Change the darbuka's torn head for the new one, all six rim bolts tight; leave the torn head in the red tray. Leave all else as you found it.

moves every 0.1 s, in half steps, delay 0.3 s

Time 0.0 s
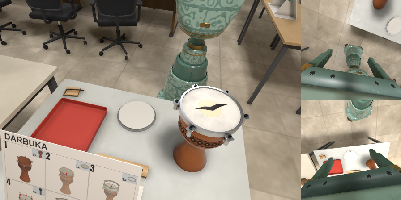C546 R518564461500600500599500488110e466523509 L615553437500600499401500513110e677512472

hold
R500504500 L500504500
R500518500e499516498 L500520500e499504504
R500536500e497534497 L500538500e499516504
R499552498e496548493 L499550498e500530500
R499558498e494550493 L501556498e503536497
R500554500e493550492 L502554499e505538494
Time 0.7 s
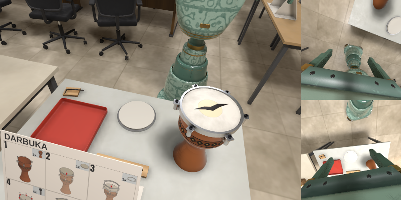C546 R518567462500600500599500488110e466524509 L615556437500600499401500513110e677513472

R501544502e494546493 L501544502e503534495
R501538502e496542493 L501538502e503530497
R501536504e496540493 L501536504e502528499
R501524504e496536495 L501524504e501526502
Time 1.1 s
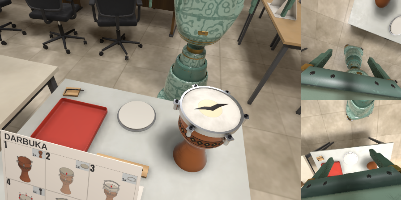C546 R518579461500600500599500488110e465535508 L615568436500600500401500513110e677520472

Le499510502
L499498504
hold
R499502504
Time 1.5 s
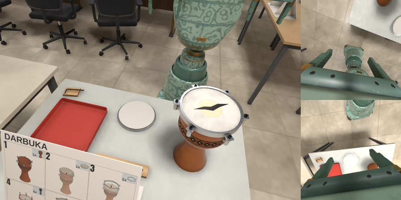C546 R518585461500600500599500488110e464543507 L615574436500600499401500513110e678526472

hold
hold
B501499500
B503498499
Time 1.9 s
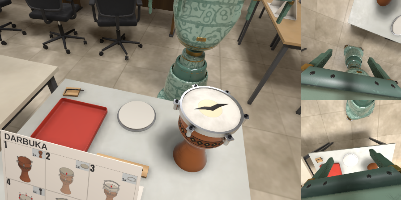C546 R518585462500600500599500488110e464543507 L615574437500600499401500513110e678526472

R500500500 B505498499
L499500498 B507497499
B509495499
B510494498
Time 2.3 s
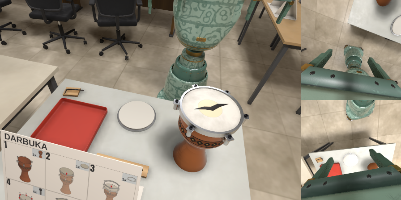C546 R517585461500600500599500488110e463543506 L614574436500600499401500513110e677526472

B512494498
B514493498
B516491498
B517490497
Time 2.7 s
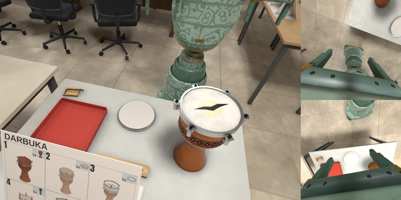C546 R514585458500600500599500488110e461543504 L611574432500600500401500514110e675526468

B518490496
B520490496
B522489497
B523488497
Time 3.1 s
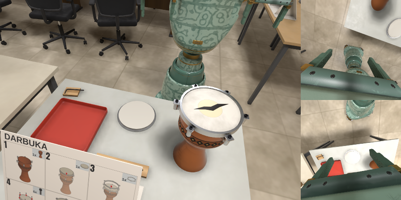C546 R509585452500600500599500487110e456544499 L606574426500600500401500514110e670526462

B524487496
B525486495
B525486495
B526486496
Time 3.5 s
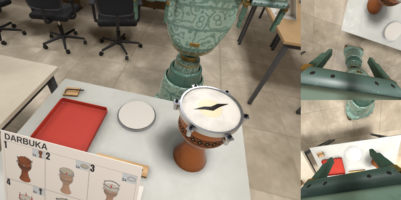C546 R501585443500600500599500486110e448544490 L597574416500600500401500516110e661526450

B527485496
B528485495
B529484495
B529484495
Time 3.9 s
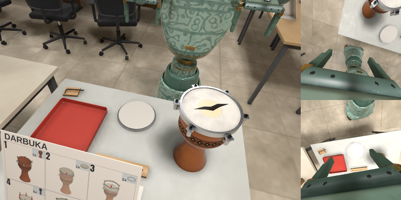C546 R494585436500600500599500485110e442544484 L590574407500600499401500517110e655526442

B529484495
B529485495
B529485495
B529484495
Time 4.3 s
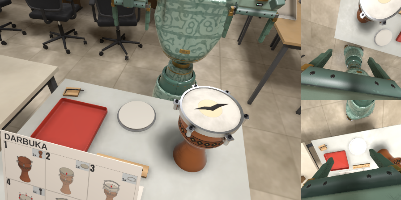C546 R483585425500600500599500483110e431544473 L578574395500600500402500518110e643526427

B529484496
B528485496
B527485495
B527485495
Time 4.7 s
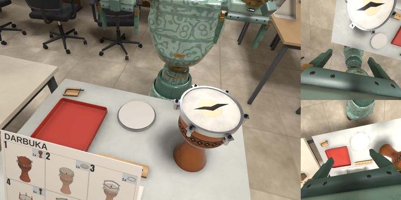C546 R474585416500600500598500482110e424544466 L569574385500600500402500519110e635526418

B527486496
B525487496
B524487496
B523487496
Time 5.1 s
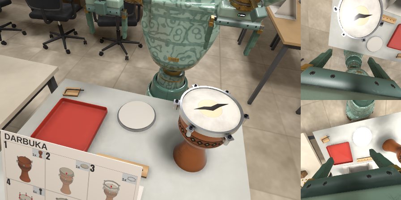C546 R465585408500600500598500481110e415544458 L559574375500600499402500521110e626526407

B522488496
B521489496
B520490497
B518490497
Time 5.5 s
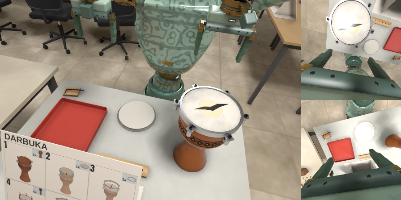C546 R456585400500600500598500479110e407544450 L551574366500600500402500522110e617526397

B516491497
B514492498
B513493498
B511494498
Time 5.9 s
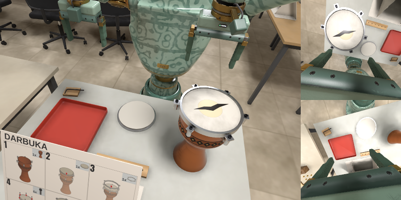C546 R449585393500600500598500478110e399544443 L543574359500600500403500523110e609526388

B510495498
B508496499
B506497499
hold
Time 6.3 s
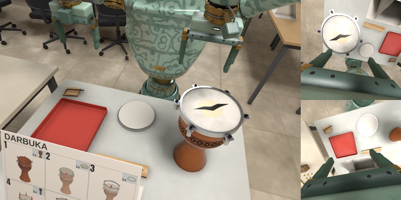C546 R445585389500600500598500478110e396544440 L538574354500600500403500523110e605526383

B502499500
hold
hold
hold
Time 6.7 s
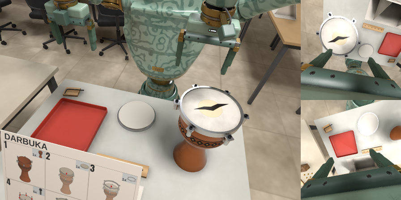C546 R443585388500600500597500478110e394544439 L537574353500600500403500524110e604526382

hold
hold
R502500501
R506504500501502496500
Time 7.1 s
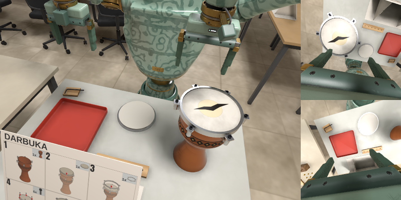C546 R443585388500600500597500478110e394544439 L537574353500600500403500524110e603526381

R515508500502506491500
R521512500502508487500
R528514502504510484500
R534516502504514480500
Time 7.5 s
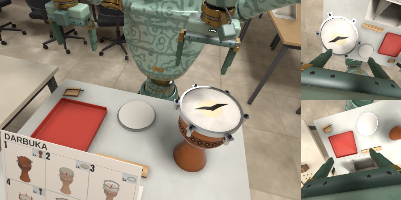C546 R444585388501600500597499477110e394544438 L537574353500600500403500524110e603526381

R543518504505518475500e494526495
R550518506508522470500e493528498
R556516506511526466500
R561514507516530462500
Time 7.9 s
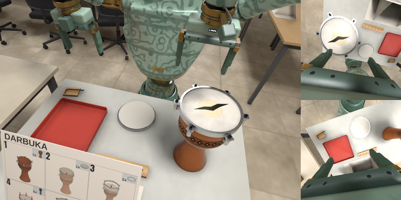C546 R451589388514599502594488468110e393548437 L537574353500600500403500524110e603526381

R565508508521534458500
R569502508525540453500
R572492510531544451500
R569482508538548447500
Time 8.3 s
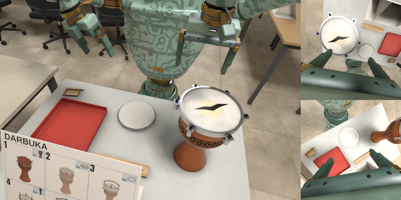C546 R463592389538592506580470448110e392555436 L537574353500600500403500524110e604526381

R566472505548552444500
R560464499557554441500e493562517
R550454491567556438500e494566521
R536446481577556437500e493564527
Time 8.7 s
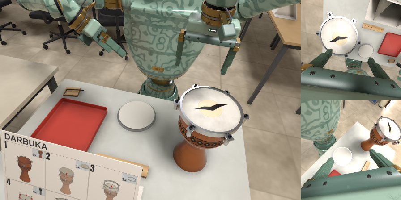C546 R477590391570571508546464419110e390565437 L537574353500600500403500524110e604526381

R519440471585556435500e497560530
R503442461593554433500e496558537
R483448451600552428500e496556543
R463458440607548424500e497552547
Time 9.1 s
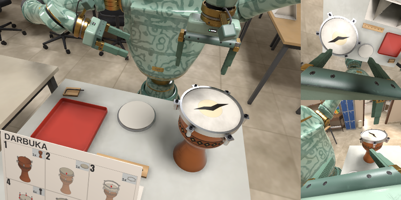C546 R487578387596527498495510401110e389580442 L537574353500600500403500524110e604526381

R444472433612546420500e498550551
R426492428613542418500e500544554
R411514426614540414500e502538556
R400536430613540412500e503534558
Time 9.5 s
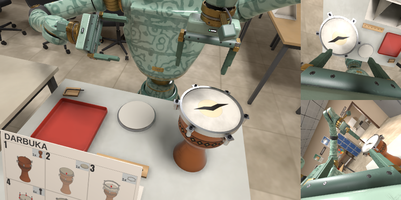C546 R482570377596492472487572432110e388588449 L537574353500600500403500524110e604526381

R394562440611540410500
R389584452608540407500
R390604468603542406500
R395620485599546406500e504512555
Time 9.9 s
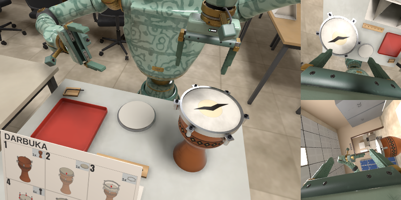C546 R463574363571479433533594505110e389596460 L537574353500600500403500524110e604526381

R402634507596550409500e503506553
R410638527591552412500e503500551
R422642546585556416500e502494548
R432640564581558423500e502490543
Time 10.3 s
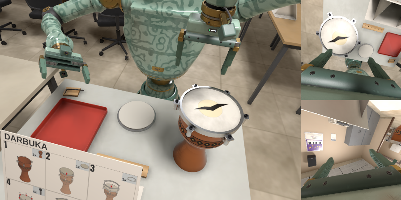C546 R442597357538502408587533537110e389599472 L537574353500600500403500524110e604526381

R443634582577560431500e501486539
R455624593573560438500e500486535
R466610602568562448500e500484529
R474598608564560456500e499480525
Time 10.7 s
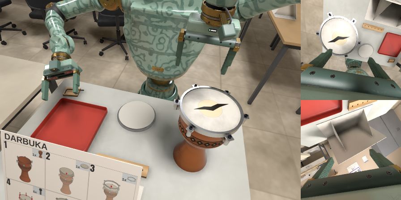C546 R425629370512549414591460491110e389597484 L537574353500600500403500524110e604526381

R481582610560558463500e499480523
R485570611557554468500e499482519
R490556607553552476500e498482515
R495546602549548481500e497482511
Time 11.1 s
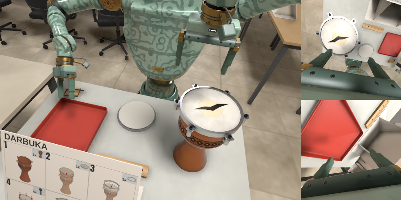C546 R419647389503577437564450442110e390594489 L537574353500600500403500524110e604526381

R497534595544542487500e497480509
R499526588539536490500e496480507
R500518577535532492500e497484505
R499512567530528495500e497484503
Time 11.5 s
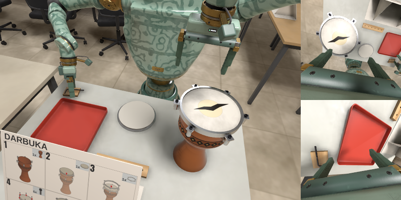C546 R418658410500594467529469410110e390591493 L537574353500600500403500524110e604526381

R500508556526524496500e496484501
R502506548521518500500
R500502535516512499500
R501500523510508499500
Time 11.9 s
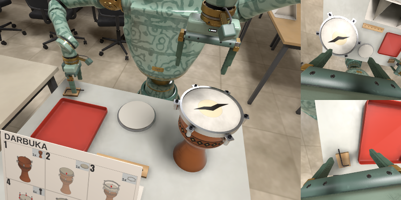C546 R417662425500599489506489401110e390588495 L537574353500600500403500524110e603526381

R500500513506506500500
hold
hold
hold
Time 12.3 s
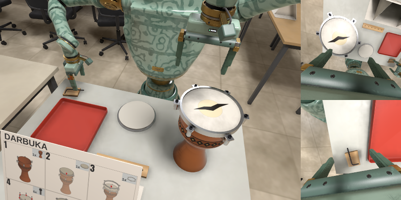C546 R418662431500600499498499400110e389586495 L537574353500600500403500524110e603526381

L501500502500502500500
L497500503501506502500
L492504502501512502500
L489506503499520504500e499506496
L485510507500530506500e499506496
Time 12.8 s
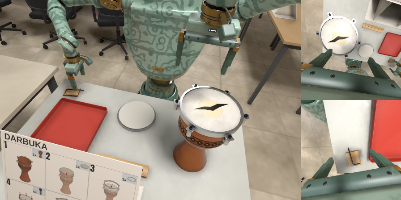C546 R418662432500600500497500400110e389586495 L537574353500600500403500525110e604526381

L481512508500540508500e501508496
L476512509499546511500e500512492
L470514511498552513500e499514490
L469516514498560513500e499514490
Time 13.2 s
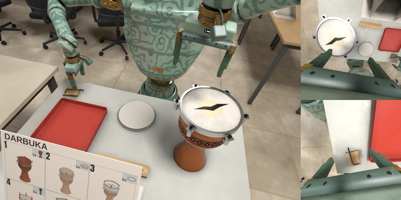C546 R417662432500600500497500400110e389586495 L535575354497600500407497537110e603527381

L465516517496566516500e498518488
L461516518493572519500e500522487
L460516518489576520500e503522489
L460514518486580523500e501520489
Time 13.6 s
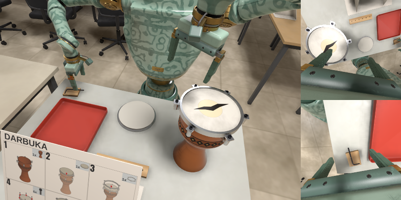C546 R418662432500600500497500400110e389586495 L529578356489599502428491569110e603530379

L458512521484582524500e500524487
L457510523480582525500e503524489
L455510524477584528500e503526489
L457506523475582528500e501524489
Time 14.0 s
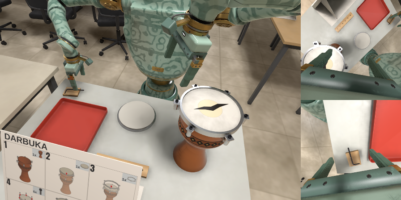C546 R418662432500600500497500400110e389586495 L521582359477597504476490597110e603534376

L459502525473580529500e503528489
L459500525469578530500e505528490
L461498524467576531500e502524491
L463496524466570531500e504524493
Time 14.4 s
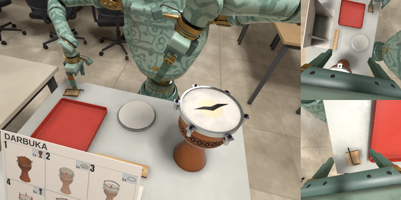C546 R418662432500600500497500400110e389586495 L511584364463593507535507593110e603539374

L467494522465564529500e504524493
L471492521467560529500e502524493
L473490521468554526500e502520493
L477492520470548526500e503520495
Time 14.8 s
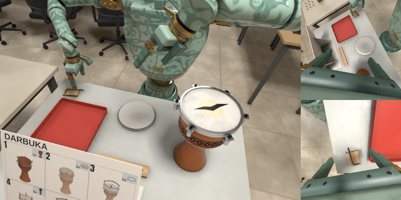C546 R418662432500600500497500400110e389586495 L503584369449585511573537558110e603544372

L480490516471540523500e503516497
L483492513475534520500e503514497
L487492512478528517500e501512498
L490494509483522513500e501512498
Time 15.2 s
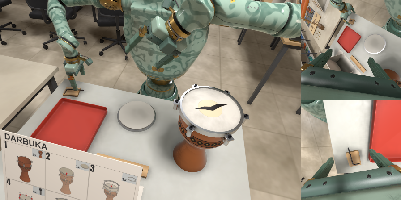C546 R418662432500600500497500400110e389586495 L497582374437576515578562511110e603549370

L493494506488514510500e502506499
L497496505493508506500e500502500
hold
L501500502500500500500
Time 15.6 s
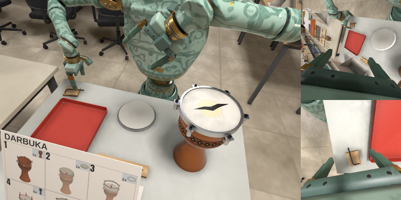C546 R417662432500600500497500400110e389586495 L494581375432572516571569488110e603551370

hold
hold
R502498499500498500460 L501498502500500500460
L501498502500500500460
L500498500500500500460
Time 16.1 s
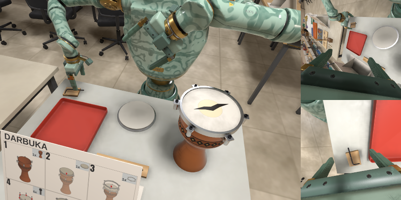C546 R418662432500600500497500400110e389586495 L494580376431571516569571484110e604551370

L500500500500500500468
hold
hold
hold
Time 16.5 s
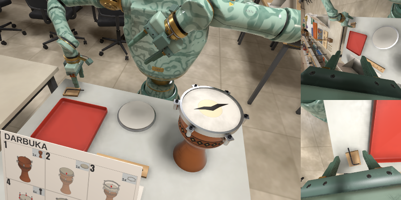C546 R418662432500600500498500400070e389586494 L494580376431571516569571484062e604551370

L501498502
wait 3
R496528507498498501460
R493556512498498501460
R492574515500498500463e512536507
R493574512
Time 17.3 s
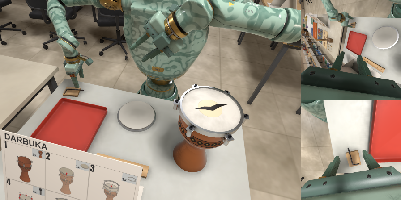C546 R418662432500600500498500400070e389586494 L494580376431571516569571484040e604551370

R498558509
R501536504
R501520502
R500512500
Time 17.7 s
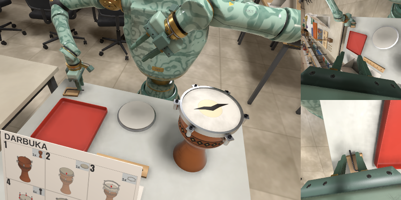C546 R416676434500600500499500400028e391593496 L494580376431571516569571484040e604551370

R500506500
R500500500498500501472
hold
R500498500500500500500
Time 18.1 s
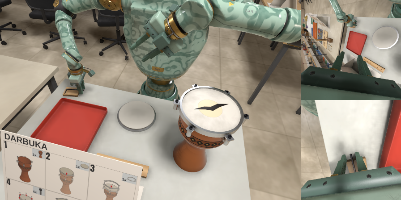C546 R416682435500600500499500400028e394598497 L494580376431571516569571484040e604551370

hold
hold
hold
R501472502
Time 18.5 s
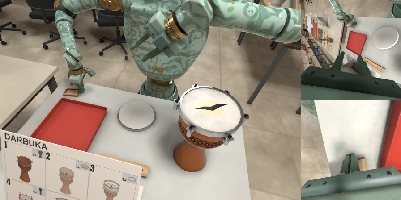C546 R416682435500600499499499400005e394598497 L494580376431571516569571484040e604551370

R498444501
R500436500e479444494
R502448501e489462499
R501468502e497482503
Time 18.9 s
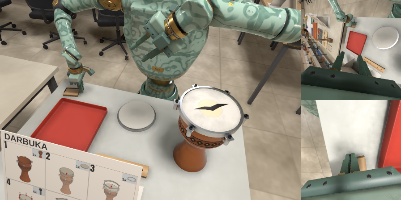C546 R416678435500600499499499400005e393596497 L494580376431571516569571484040e604551370

Re498492501
R500498500
hold
hold
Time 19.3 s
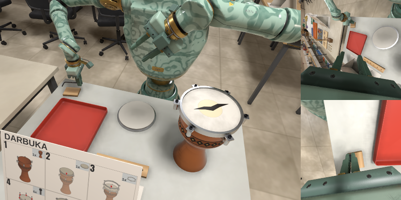C546 R416669435500600500499500400005e390587497 L494580376431571516569571484040e604551370

hold
R502500499500498500500
R501500498500496500500
R503498497500496500500
R505498496502494499500e497502490
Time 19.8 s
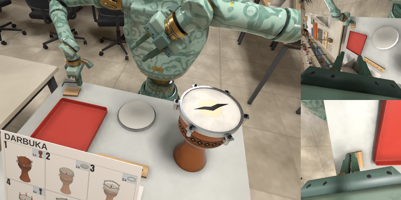C546 R416669435500600500499500400005e390587496 L494580376431571516569571484040e604551370

R505500496502492499500
R505500494502492499500
R505498494502492499500
R505498494502490501500e496502487
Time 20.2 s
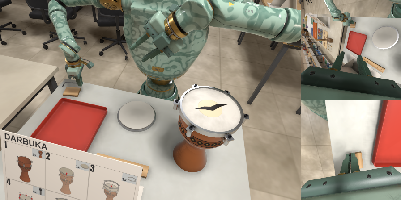C546 R417669434500600501504501400005e389586495 L494580376431571516569571484040e604551370

R507500494502490501500
R506500492502490499500
R508498491502488499500
R510498491502486499500
